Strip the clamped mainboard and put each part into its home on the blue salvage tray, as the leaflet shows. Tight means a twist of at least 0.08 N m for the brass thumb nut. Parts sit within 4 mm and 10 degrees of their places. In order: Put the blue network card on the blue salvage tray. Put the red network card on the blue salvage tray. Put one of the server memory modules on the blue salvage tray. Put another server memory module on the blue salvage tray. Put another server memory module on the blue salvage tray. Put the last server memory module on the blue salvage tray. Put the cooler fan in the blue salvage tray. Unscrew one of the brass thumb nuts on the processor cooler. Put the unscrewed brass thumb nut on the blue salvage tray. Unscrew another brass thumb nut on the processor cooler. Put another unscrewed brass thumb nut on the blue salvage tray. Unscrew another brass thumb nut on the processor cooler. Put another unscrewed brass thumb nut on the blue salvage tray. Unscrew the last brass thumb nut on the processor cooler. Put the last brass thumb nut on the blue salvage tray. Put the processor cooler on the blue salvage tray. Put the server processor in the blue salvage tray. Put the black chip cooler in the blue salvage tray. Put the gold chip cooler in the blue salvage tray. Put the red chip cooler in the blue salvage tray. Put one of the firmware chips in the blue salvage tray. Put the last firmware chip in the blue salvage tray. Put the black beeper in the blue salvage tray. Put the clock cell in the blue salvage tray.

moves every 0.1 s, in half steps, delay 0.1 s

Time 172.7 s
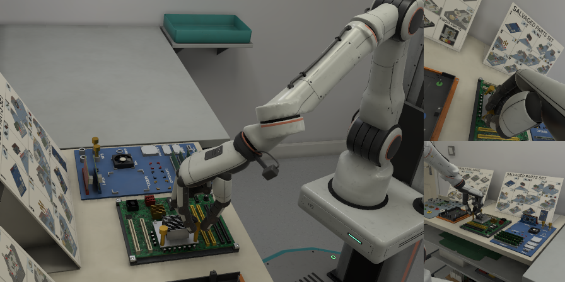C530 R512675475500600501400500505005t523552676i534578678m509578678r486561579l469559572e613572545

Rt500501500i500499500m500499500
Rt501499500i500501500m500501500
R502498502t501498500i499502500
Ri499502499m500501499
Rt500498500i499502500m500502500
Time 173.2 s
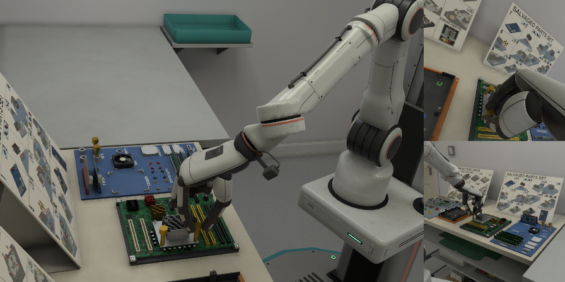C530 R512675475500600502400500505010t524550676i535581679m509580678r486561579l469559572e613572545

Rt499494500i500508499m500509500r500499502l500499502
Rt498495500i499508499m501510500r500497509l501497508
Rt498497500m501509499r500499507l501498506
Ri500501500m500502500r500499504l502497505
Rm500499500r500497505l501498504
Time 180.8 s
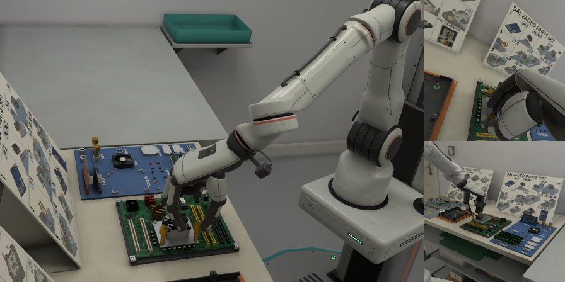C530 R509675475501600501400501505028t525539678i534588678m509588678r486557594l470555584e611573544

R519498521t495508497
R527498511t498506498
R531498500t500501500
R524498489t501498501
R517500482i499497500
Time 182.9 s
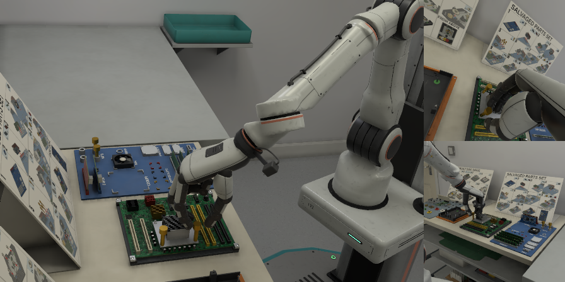C530 R512675478500600501400500505022t521545677i534589678m509588678r486557594l470555584e614572546

R517500494
R515500485i499495499
R510500478i499492498
R505502476i499489497
R495500478i498488497
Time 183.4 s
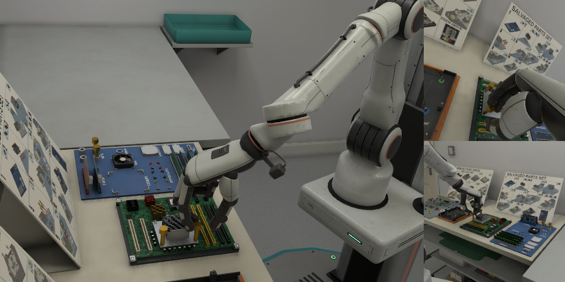C530 R515675475500600502400500505025t521545677i535594679m509589678r486557594l470555584e615572547

R487500478i498490498m500498500
R475502487
R465500499i500502501m500495499
R474498514i501505501
R490498520m500499500
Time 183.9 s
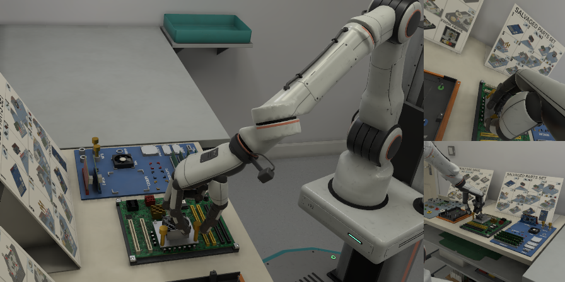C530 R509675472501600502400501505022t521543677i533584677m509588678r486557594l470555584e611573542

R497498527m500501500
R500500529t496504498
R510500527t495507498
R521498520t496509497
R529496510
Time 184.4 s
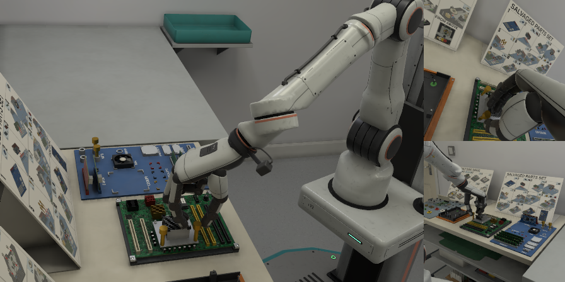C530 R510675478500600501400500505022t521544676i534588678m509588678r486557594l470555584e613572545

R531498500t501500500
R524500489t501498501
R516500480t501497501
R509502476i499493499
R503502477i499490498
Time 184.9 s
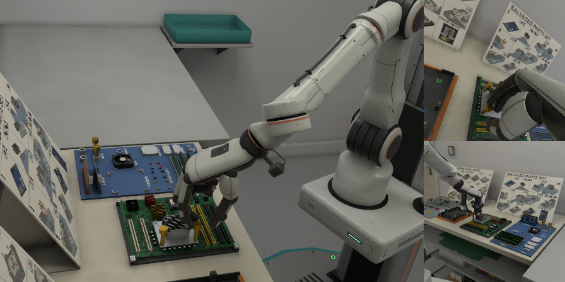C530 R515674476500600501400500505026t521545676i535596679m509588678r486557594l470555584e616571547

R494500481i499489498
R487500478i499491497
R475500487m501496499
R465500499i500502500m501495498
R474498514i500504501
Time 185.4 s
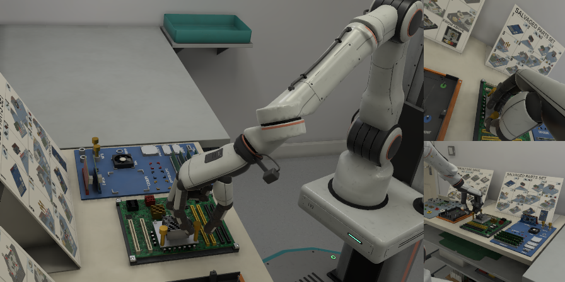C530 R511675472500600502400500505020t521545676i533583676m509589678r486557594l470555584e612573543

R490498520m499500500
R497498527i500502501m499501501
R500500531t497504500
R510500527t495507499
R522498518
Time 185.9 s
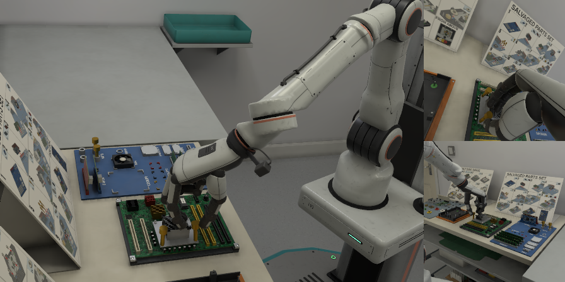C530 R509675477500600501400500505024t521543677i533588678m509588678r486557594l470555584e612572544

R530498508t500501500
R531498500
R522500489t501499500
R515500483
R508500478
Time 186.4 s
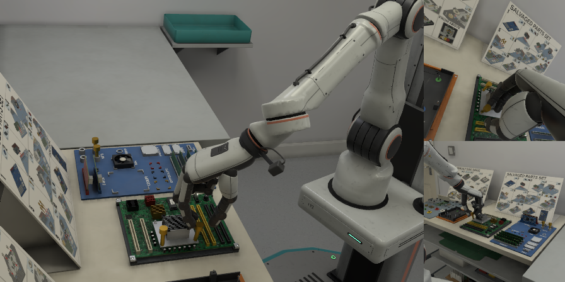C530 R515675477500600501400500505023t521545677i534591679m509588678r486557594l470555584e616571548

R500500480
R490500482
R482498483
R472498492
R464498505
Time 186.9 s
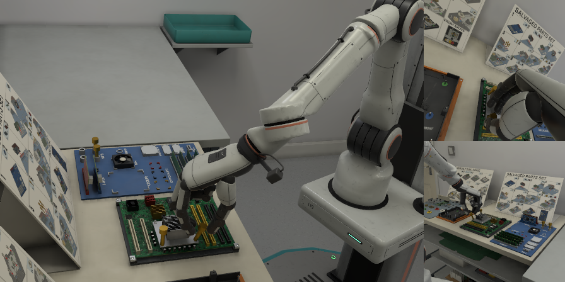C530 R513675471500600502400500505022t521545677i533588678m509588678r486557594l470555584e613572544

R475498516
R490498520
R497498525
R500500531t496504499
R510500529t494506499
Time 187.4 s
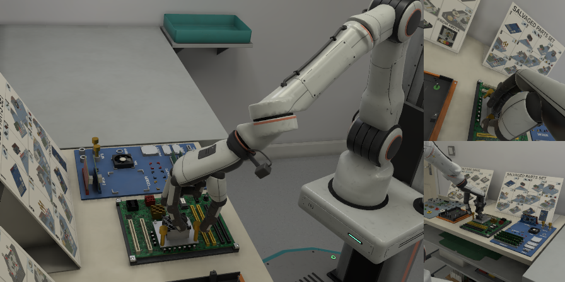C530 R509675475501600501400501505028t526539678i533588678m509588678r486557594l470555584e611573544

R519498521t494509498
R517498503t498505499
R512498487t501500500
R505498483
R501500485t502498500
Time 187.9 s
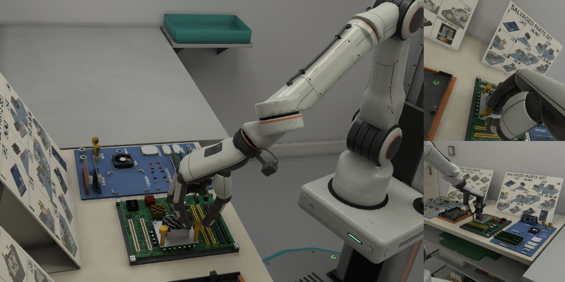C530 R512675476500600501400500505021t520546676i533588678m509588678r486557594l470555584e614572546

R501500494
hold
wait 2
R502498502t500502500i500497500m500497500
R504496501t500504500i500495500m500495500
Ri500495500m500494500
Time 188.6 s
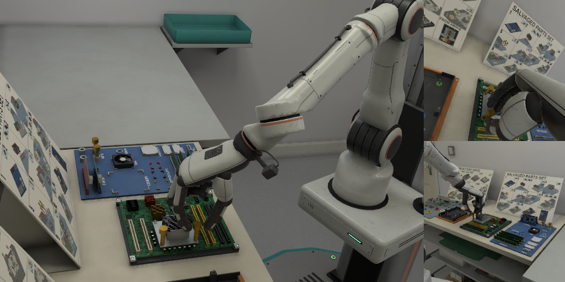C530 R512675475500600501400500505021t521545676i533588678m509588678r486557594l470555584e613572545

Rt500504501i500495500m500494500
Rt500503501i500499500m500494500
Rt500504500m500499499
R502498502t500506499
R502494502t500504499i500496499m500497499
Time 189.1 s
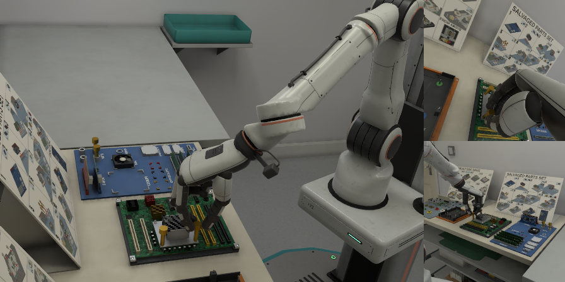C530 R512674475500600501400500505011t522550677i534584679m509581679r486557594l470555584e614572545

R500490502t500509497i499493498m500492498r500501497l501501498
R500490502t501513496i498490497m500490497r500500496l501501496
R500490502t501515495m500491496r500500496
Rt501516494i498490496m499491495r500500496l501501496
Rt501518494i498489496m499490495r500500496l501501497
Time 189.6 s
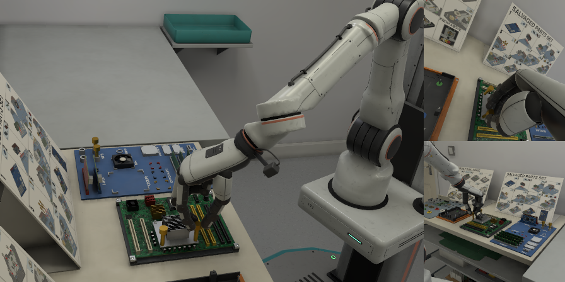C530 R512674475500600502400500505007t522553677i534583678m509580679r486557590l470556581e614572545

Rt501515495i498491497m500492496r500500496l501501497
R500496502t501513496i498493498m500494497r500501496l500501497
R500476502r500501496l500500497
R497454505r499501496l500501497
R479452525498504498500m500493497r499501496l500501497
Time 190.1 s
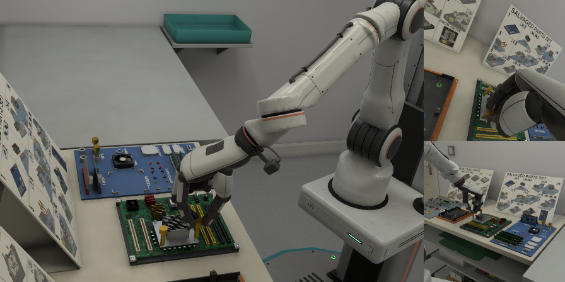C530 R512671475500600501400500505007t522553676i534582678m509579678r486558584l470558576e614572546

R457464548495508497500m500494497
R433480569493510495500r500502498l500501498
R421492580491512496500i499492497m500493497
R414498588491514498500t502515495i498491497r500502499
R414498588491514498500t502517494i498490496m499491496
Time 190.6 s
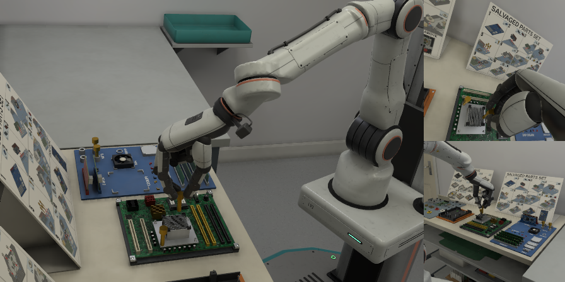C530 R499663488504600496401504512007t522553676i534582678m509579678r486560580l469559572e613572549

R416498587491514498500t502518494
R416500587492514500500
R416500587492516500500
R416498587492516500500
R416498585492514500500
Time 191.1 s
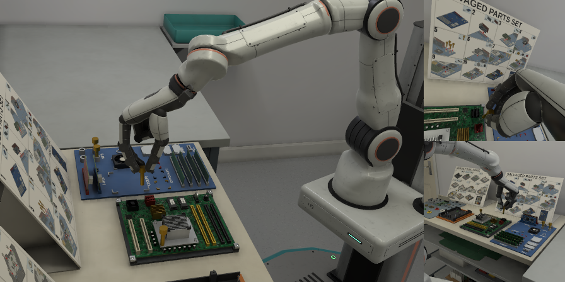C530 R476663511506599487403509524006t522553676i534582678m508579678r486561580l469560572e601574549

R416498587492514502500
R416500587492516502500
R418500585490516502500
R416500585490514502500
R420502584492514502500
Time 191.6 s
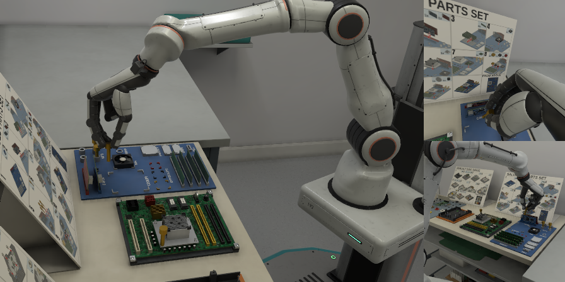C530 R453663534505597477408513536006t522553676i534582678m508579678r486561580l469560572e584581553

R428512576492514502500
R441526561492512502500
R465544536
R488552511
R502534500
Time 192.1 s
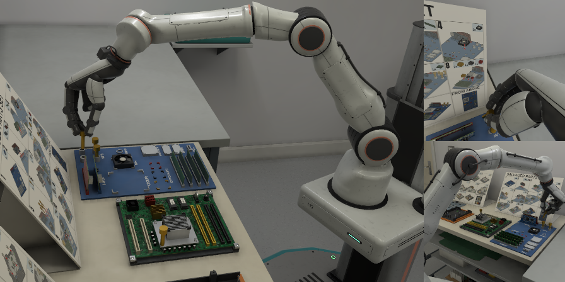C530 R436669551503595469412517543006t522553676i534582678m508579678r486561580l469560572e568592559

hold
hold
Rt501512497i498492498m500494498r499501499
hold
Rt501512496
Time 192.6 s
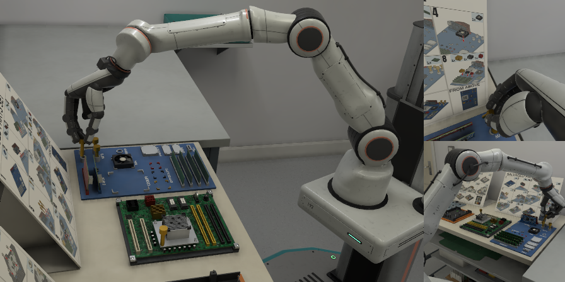C530 R436674551502595470412516544007t522553676i534582678m508579678r486561579l469560572e568592559

R504498497i499492497
R504496497
R504496497
hold
hold
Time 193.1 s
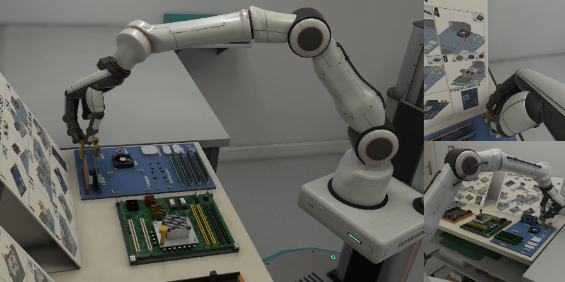C530 R436674551502595470412516544007t522552676i534582678m509579678r485561579l469560572e569592559

hold
R502502508502500498500
R499508516
R498512519504500497500
R499510516504498497500
R502506510
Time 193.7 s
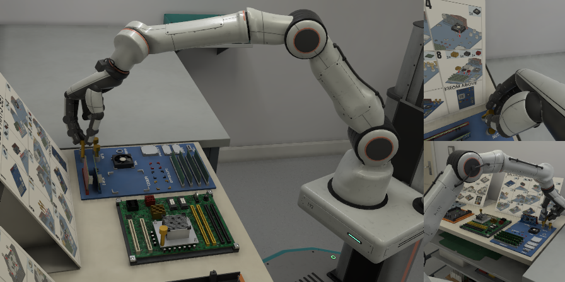C530 R435676554504596472412517544007t522552676i534582678m509579678r485561579l469560572e567593559

R501504506
R502502502504500501500
R504502497508500500500
R504500491515500501500
R504498489518500500500
